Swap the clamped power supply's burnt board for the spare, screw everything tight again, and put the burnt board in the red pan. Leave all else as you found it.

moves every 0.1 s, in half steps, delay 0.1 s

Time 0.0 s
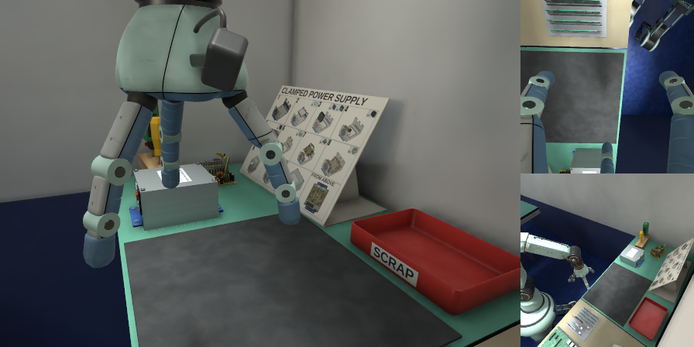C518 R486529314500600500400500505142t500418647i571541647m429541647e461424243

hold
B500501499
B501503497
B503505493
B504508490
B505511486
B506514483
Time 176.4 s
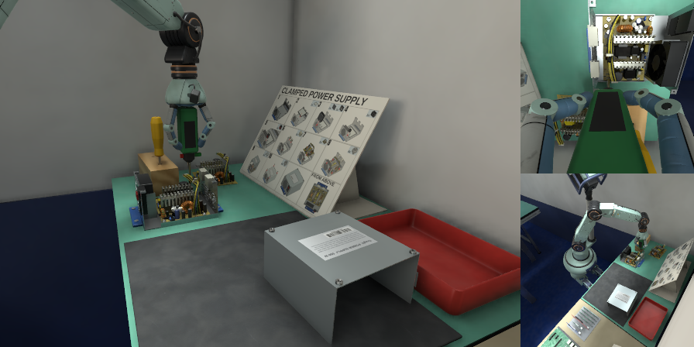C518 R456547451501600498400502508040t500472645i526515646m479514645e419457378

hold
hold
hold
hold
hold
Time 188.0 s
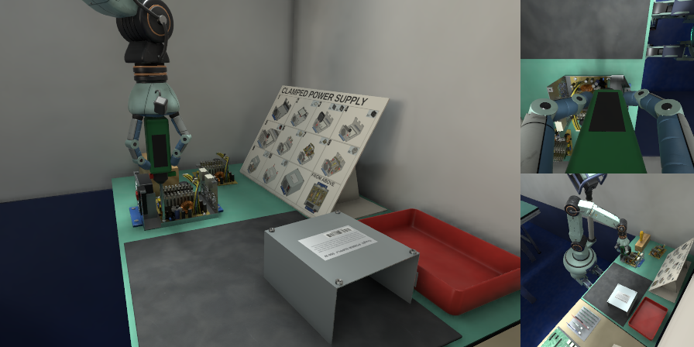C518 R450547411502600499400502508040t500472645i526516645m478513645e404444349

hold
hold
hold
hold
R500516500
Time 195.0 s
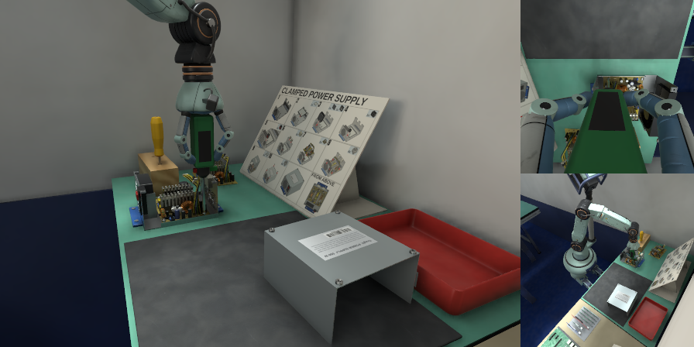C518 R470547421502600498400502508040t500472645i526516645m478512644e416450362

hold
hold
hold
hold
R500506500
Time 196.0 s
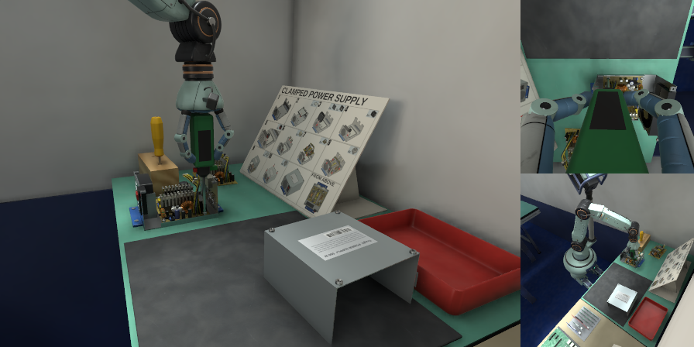C518 R470546421502600498400502508040t500472645i526516646m478512645e416450362

R500454500
R500436500
R498428500
R497428503
R491434520
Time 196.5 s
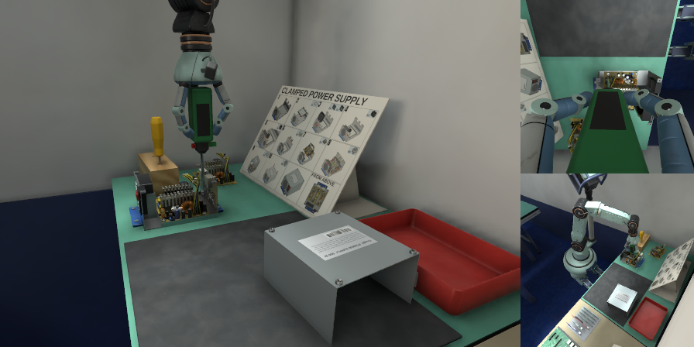C518 R470531421502600498400502508040t500472645i526516646m478512645e413448359

R482450539500498500500
R472472559
R464490572
R463500579
R463500578500498500500
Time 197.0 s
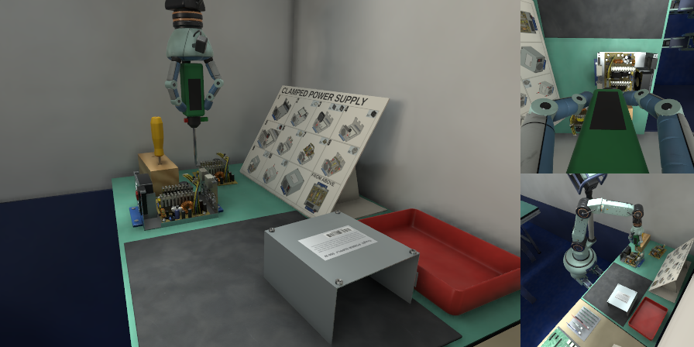C518 R463522435502600498400502507040t500472645i526516646m478512645e414449363

R463500578
R461500579
R463500578502498500500
R463498579
R461498579
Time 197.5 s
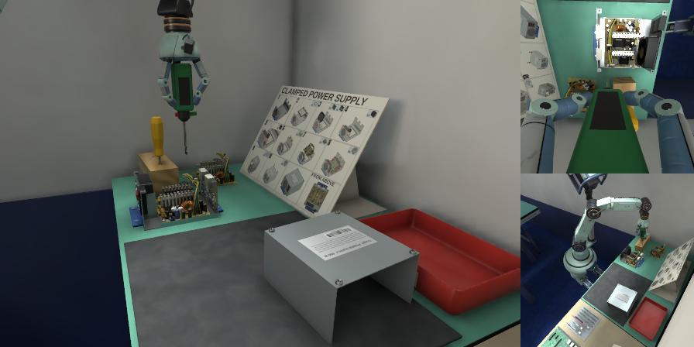C518 R452522457503600498400503505040t500472645i526516646m478512645e416455377

R459500577500498502500
R456500574
R451502568502498500500
R437504557
R428504544
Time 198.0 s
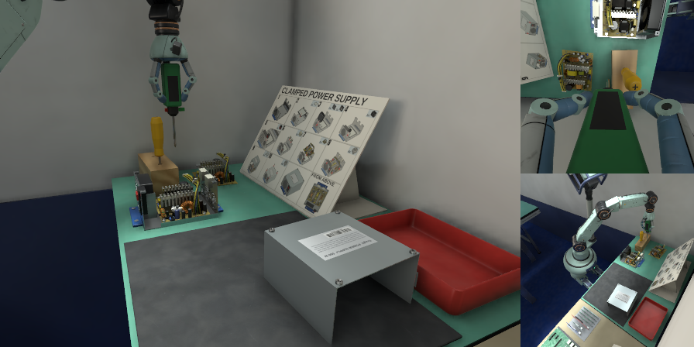C518 R439523477502600498400502504040t500472645i526516646m478512645e414465394

R424504535502498500500
R429510528
R453522518
R478530507
R493522503
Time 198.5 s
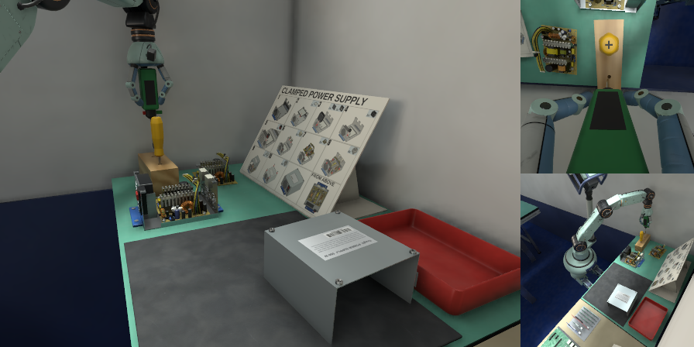C518 R423527485502600498400502503040t500472645i526516646m478512645e408468400

hold
hold
hold
R501510496498500500500
R501526494
R501536496
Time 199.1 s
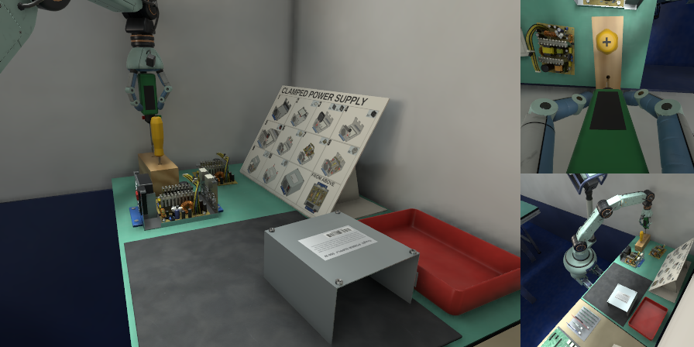C518 R422530485502600498400502503040t500472645i526516646m478512645e408468400

R500540498
R500552498
R500574500
R501554502
R500524498
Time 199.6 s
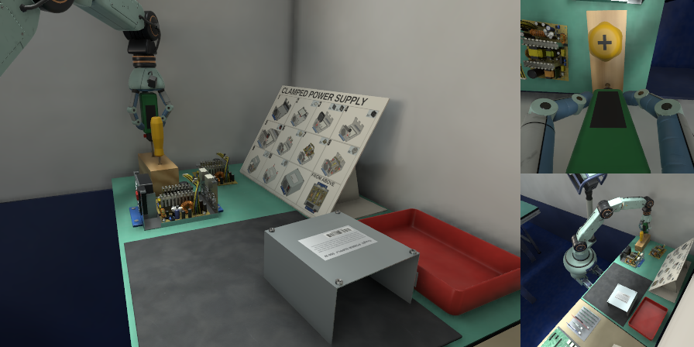C518 R422544485502600497400502503040t500472645i526516646m478512644e409469401

R499510498
hold
hold
hold
R500500500t500516494i480488491m518490491
Rt500501500i499500500m501500500
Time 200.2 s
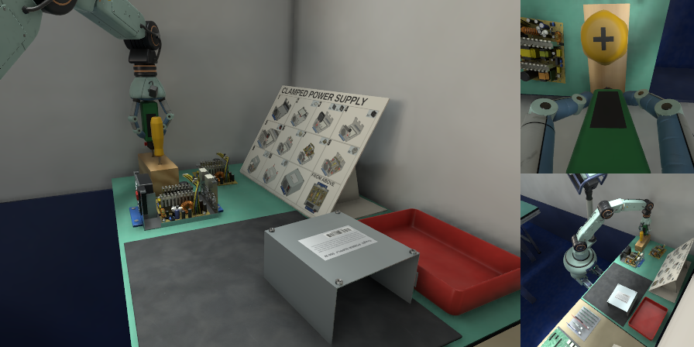C518 R422548484502600498400502503040t500472645i526516646m478512644e409469401

Rt500498500i502501500m498501500
R500498498t500496500i503502500m497502500
hold
hold
hold
hold
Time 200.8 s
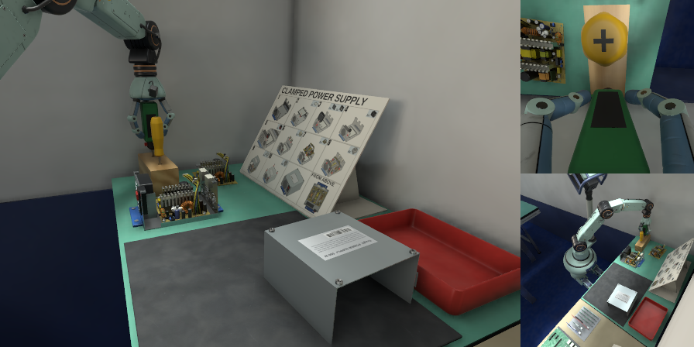C518 R422548484502600498400502503049t500467646i529518646m475515645e409469401

Ri500499500m497501500
Rt500499500i501499500m496502501
Rt500498500m496502501
Ri501500500m497502501
Rt500499501m498501501
R500488500t500489501i510506501m490506501
R500466500i509505500
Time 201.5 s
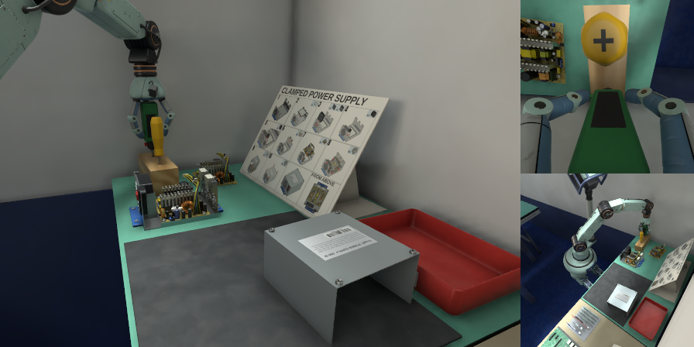C518 R422548484502600498400502503053t500465646i530518646m470517646e409469401

R500438502
R500414502
R502404499m498501500
R504404491500498500500
R513430472501494496500
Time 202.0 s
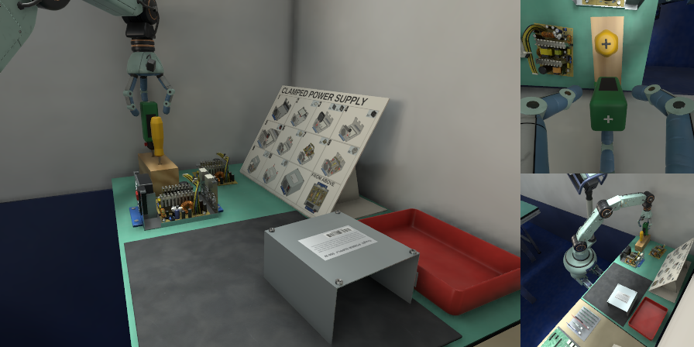C518 R423529484502600498400502503074t500455647i539523646m461522647e408467400

R526462442502488492500
R537488421505484489500
R545500408505482487500
R543506405505482487500
R545510404505482487500
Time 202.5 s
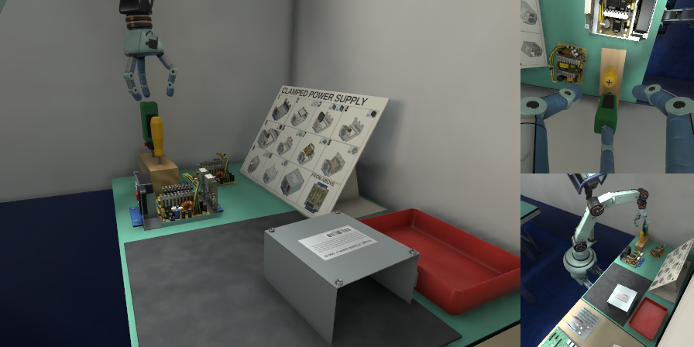C518 R431520468510599502401510491075t500455647i539523646m460523647e408455382

R547520408503480486500
R549534417504480484500
R549550425502480482500
R548564437502480484500
R547576450502482484500
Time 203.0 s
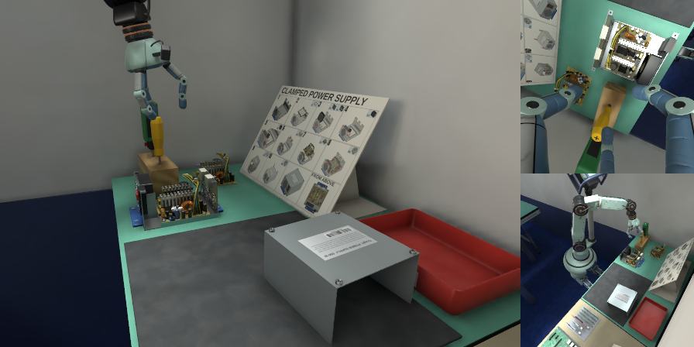C518 R444528444523597510407524474075t500454647i539523646m460523647e406446357

R546580455502484484500
R537570466501486486500
R526554475500488490500
R516530485501494494500
R506512493501498496500
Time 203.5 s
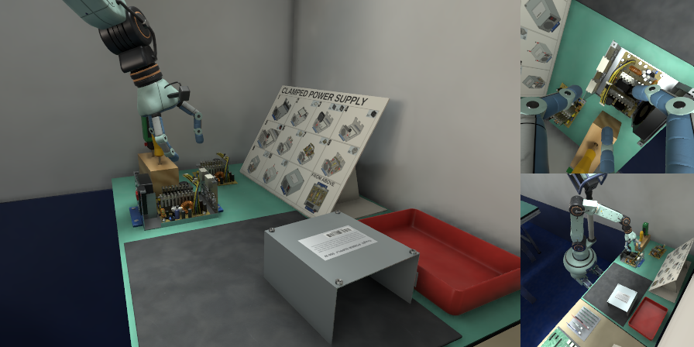C518 R455547433532593516416536460075t500454647i539523646m460523647e407445354

hold
R500500502
hold
hold
R500522500
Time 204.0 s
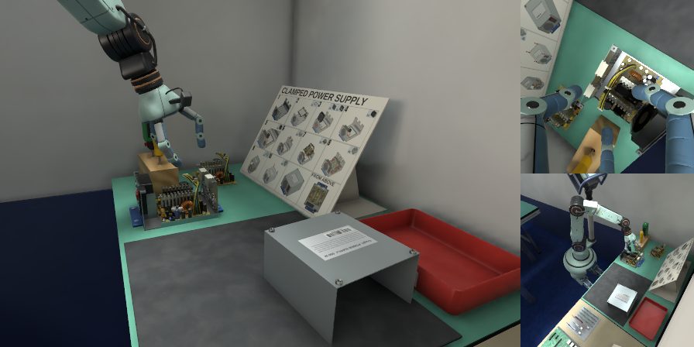C518 R456548433534593516417538460075t500454647i539523646m460523647e407445354

R502544500
R502558500
R500562500
R500556500
R500546500
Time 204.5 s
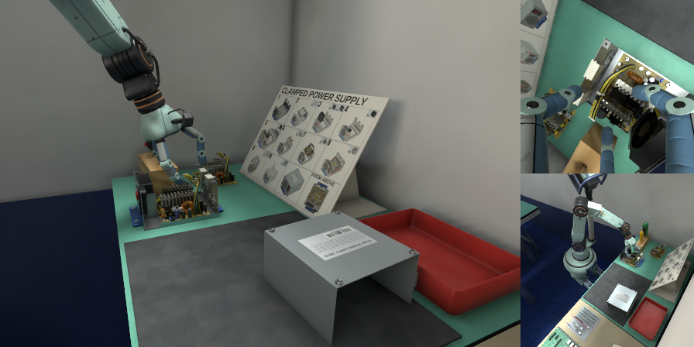C518 R456560433534593516417537460075t500454647i539523646m460523647e410447360

R499538498
R500530500
R500518500
hold
hold
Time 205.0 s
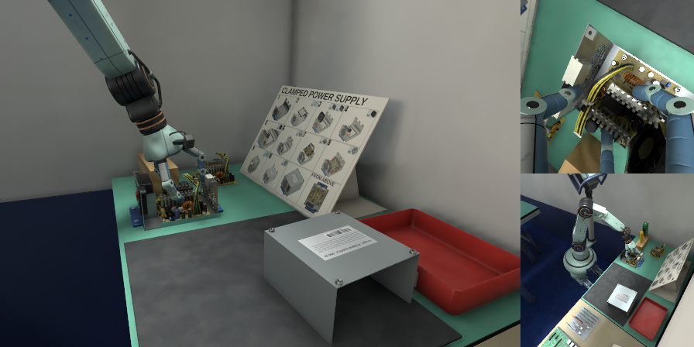C518 R456569433534593516417537460075t500454647i540522646m461522647e413450366

Ri500501501
Rt500505500i496499501m505499500
Rm505498500
Rt500505500i495498500
Rt500506500m500501500
Rt500506500m500501500
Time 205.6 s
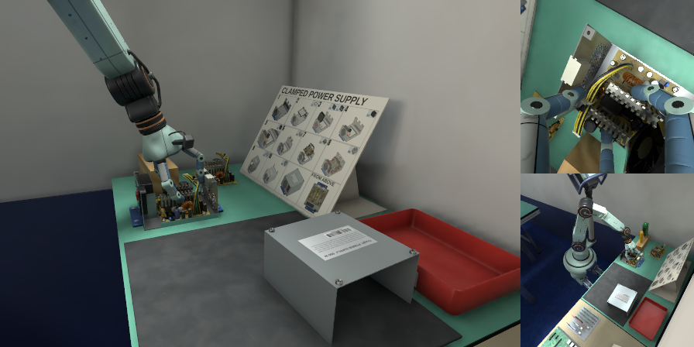C518 R456569433534593516416537460069t500459647i539521647m463521647e413450366

Rt500506500i499501500
Rt500503499i495498499m505498499
Rt500509497i487493497m514493497
Rt500514495i479489495m521488494
Rt500516495i478488494m521488494
hold
R500494500i479490495m521490494
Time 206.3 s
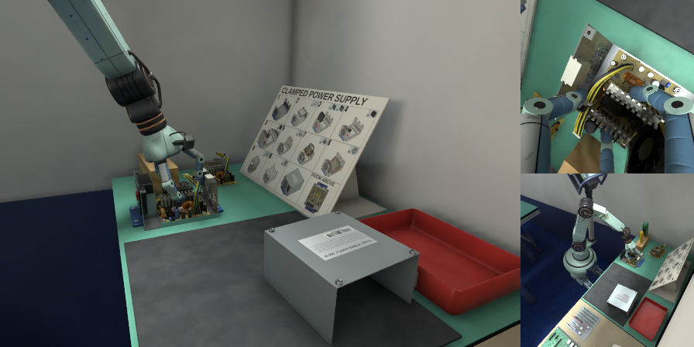C518 R456570433534593516416537460063t500464646i537520646m464520646e413450366

R500488500
R500482500
R500482500
R500488500t500512497i478488494
R500492500
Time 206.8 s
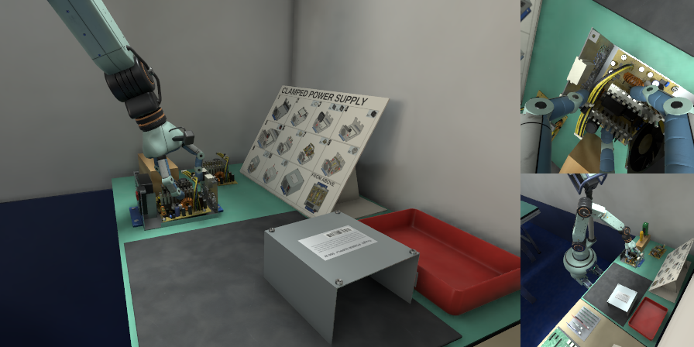C518 R456567433534593516417538460062t500466646i537521646m464520646e412449364

hold
hold
R498478500
R498458500
R500446500
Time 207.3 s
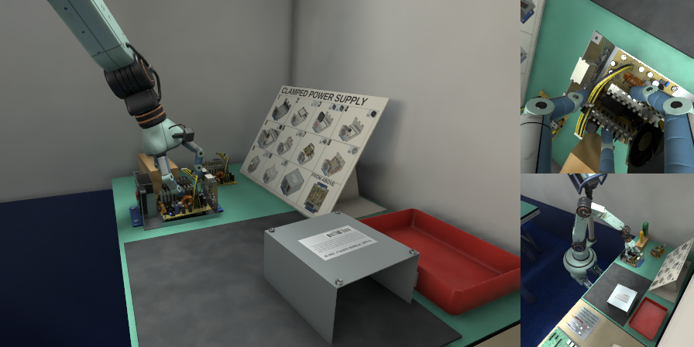C518 R456565433534593516417538460062t500466646i537521647m464520646e411448363

R500444500
R500440500t500512496i478490493m522490493
R500442500
R504446493500504502500
R511456480500512502500
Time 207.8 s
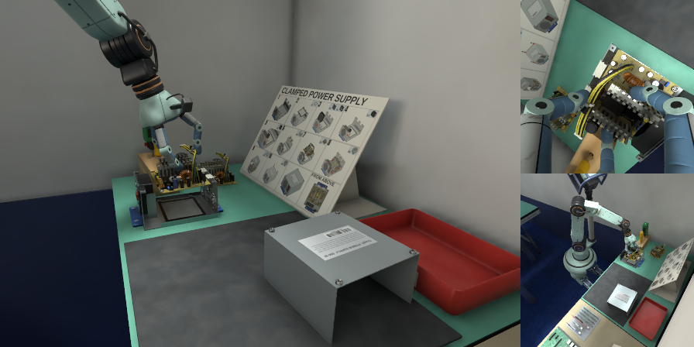C518 R456550433534593516417538460062t500466646i537521646m464520646e407445355

R524474458498524501500
R535490438498534501500
R543496424500542502500
R545498416500546502500
R547498415498548501500
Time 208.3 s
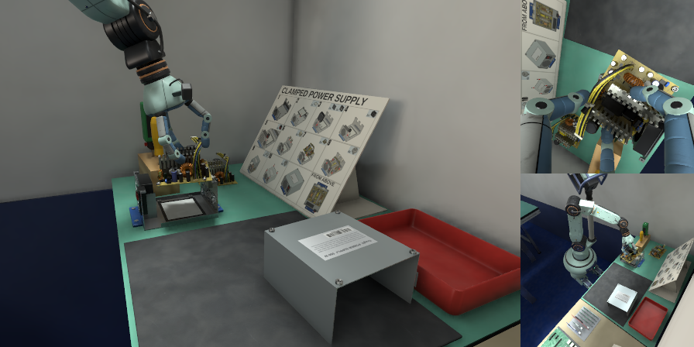C518 R464544419535593507408536482062t500467646i537521646m464521646e404444349

R549498413498550501500t500511497i477490493m523491494
R549498413500550502500
R547496415500546502500
R549496413498548501500
R549498415498548501500
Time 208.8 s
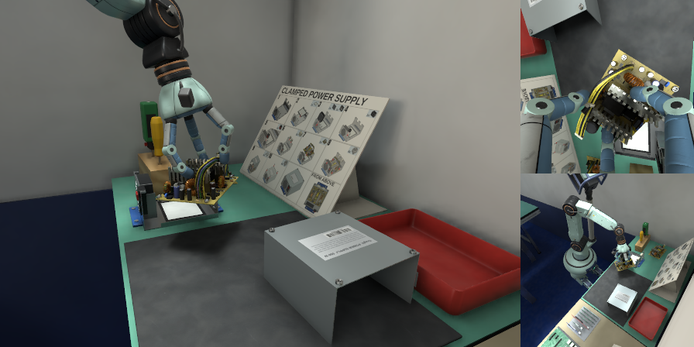C518 R477544395532594492409533524062t500467646i537521646m464521647e403443347

R549506417500546502500
R545514422500544500500
R532534444498532500500
R521554464498520500500
R510564484500510500500
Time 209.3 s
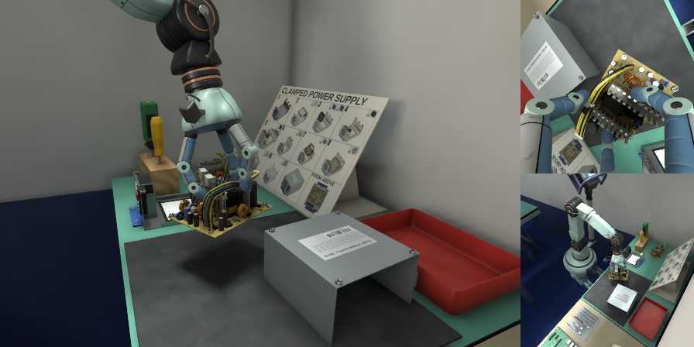C518 R489548374525595480425532558062t500467646i537521646m464521647e408445350

R501568494t500510497i477491493m524491493
R498558500
R498546500
R500524500
hold
